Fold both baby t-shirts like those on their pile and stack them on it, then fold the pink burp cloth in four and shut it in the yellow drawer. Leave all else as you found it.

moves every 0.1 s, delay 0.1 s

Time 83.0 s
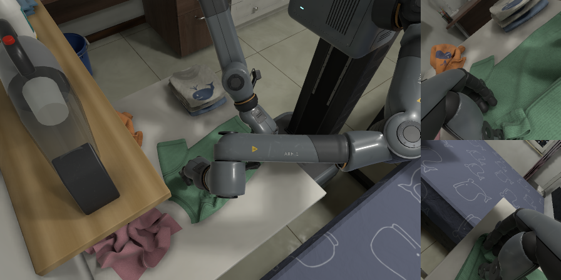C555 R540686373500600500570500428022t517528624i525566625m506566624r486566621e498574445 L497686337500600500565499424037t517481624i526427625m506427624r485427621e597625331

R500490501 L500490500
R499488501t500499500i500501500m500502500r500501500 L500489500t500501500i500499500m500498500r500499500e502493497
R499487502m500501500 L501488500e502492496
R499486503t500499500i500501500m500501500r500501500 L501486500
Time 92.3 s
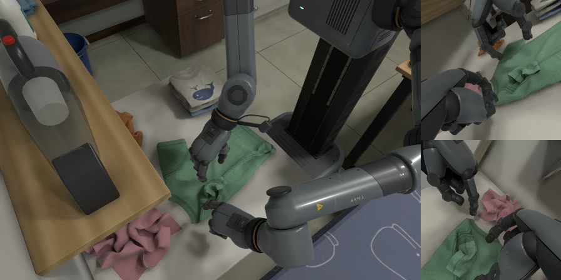C555 R502671340500600500425500434035t517511624i526579625m506544575r487540567e518564427 L510678304485598509584517448000t536423595i530390620m506460565r487463559e613622326

R505509491500515501500t500503500e500524491 L498508502501498502500
R505509492500513501500t500504500i500498500e500523493 L498508501
R504508494500511500500t500499500i500499500e498523495 L498507500500499501500
R502508496500508500500t500503499i499495499m500500499r500500499e497521497 L499507500500499501500
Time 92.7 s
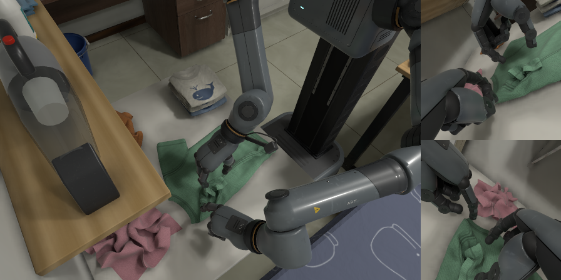C555 R504674336500600500411500454029t517514624i526576625m506544575r487540567e518574423 L509682305483598510585520450000t536423595i530390620m506460565r487463559e613624327

R501508497500505500500t500502500i500499500e498517498 L499507500
R501507498t500504500i500497500e498513499 L500507501
R501507499500501500500t500501500i500502500e497511501 L500507501
R500507500m500500501r500500501e498509500 L500507500
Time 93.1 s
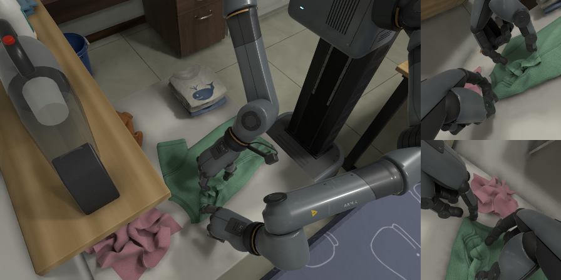C555 R505678335500600500408500461025t517517624i526574625m506544574r487540566e517582422 L509685305482598510585521451000t536423595i530390620m506460565r487463559e613626328

R500507500i500502500e499507500 L500507500
R500507500 L501507500
R501507501 L500506500
R500506501 L500506501
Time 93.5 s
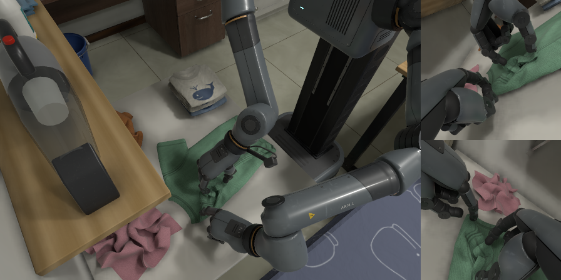C555 R505681335500600500408501462026t517517623i526575625m506544575r487540567e516586422 L509688305482598510585521451000t536423595i530390620m506460565r487463559e612627328

R500506500e498508501 L500506501
R500507500e496510503 L500506500
R500507500e496510503 L500505500
R499504500e498507501 L500503500
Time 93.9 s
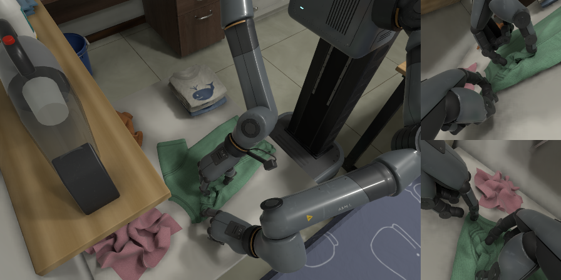C555 R505684335500600500408501462026t517517623i526575625m506544575r487540567e516589422 L509691305482598510585521451000t536423595i530390620m506460565r487463559e611628329

R500502500
L500500500
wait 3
R500501500 L500501500
R500502500 Li500501501
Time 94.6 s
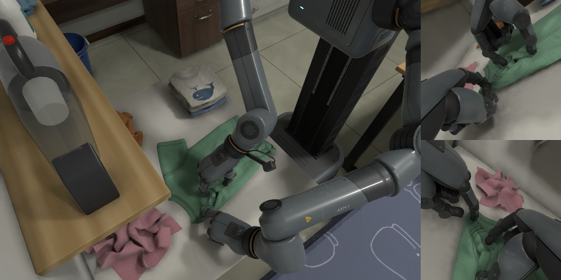C555 R505685335500600500408500462026t517517623i526575625m506544575r487540567e515591423 L509692305482598510585521451000t536423595i530390620m506460565r487463559e610628329

L500501500
R500501500 L500502500
R500502500
hold
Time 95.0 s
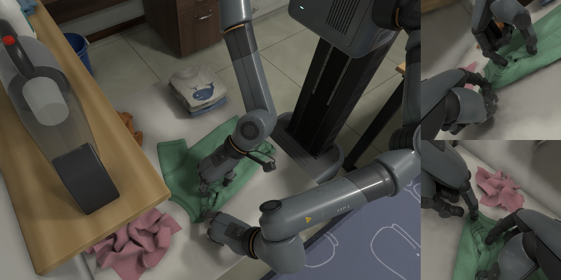C555 R505686335500600500408500462026t517517623i526575625m506544575r487540567e515591423 L509692305482598510585521451000t536423595i530389621m506460565r487463559e610628329

R500501501 Li500502500
R499501502
R498501503500501500500t500499500i500501500
R497501505 Li500502501
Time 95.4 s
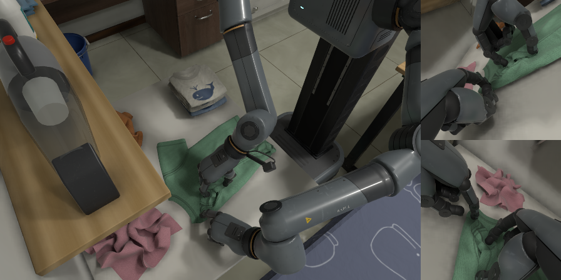C555 R505686335500600500408500462026t517517623i526575625m506544575r487540567e515591423 L509692305482598510585521451000t536423595i530389620m506460565r487463559e610629329

R495501507500502500500i500502501
R494501509500502500500t500498500i500503501 Li500503501
R494501509500503500500t500499500
R495501509500503500500t500498500i500503500
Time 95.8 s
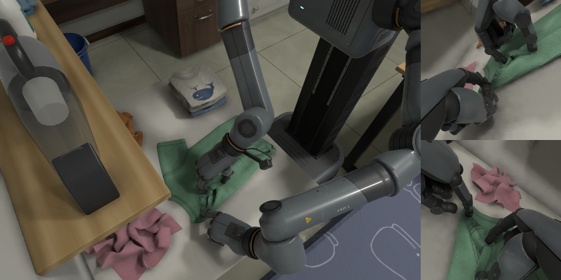C555 R503687338500600500407500464028t517516623i526577625m506544575r487540567e513591424 L509692305482598510585521451000t536423595i530389620m506460565r487463559e610629329

R495501508500503500500t500499500i500501499 L500501500
R496501508500502500500t500497500i500503499 Li500503501
R496501508500503500500t500499500i500500499
R496501507500503500500t500497500i500501500
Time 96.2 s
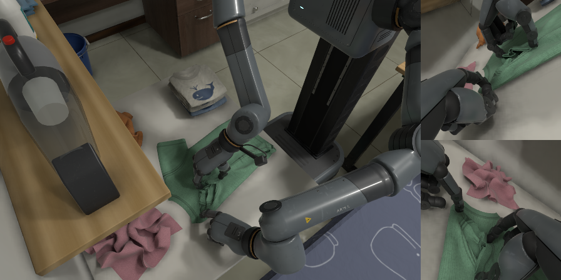C555 R501687341500600500405500468030t517515623i526579625m506544575r487540567e511590426 L509692305482598510585521451000t536423595i530390620m506460565r487463559e610629329

R497502507501503500500t500499500 Li500503502
R496501507501503500500t500497500i500502500
R496501507500503500500t500499500i500500501
R496500507500503500500t500497500i500502500
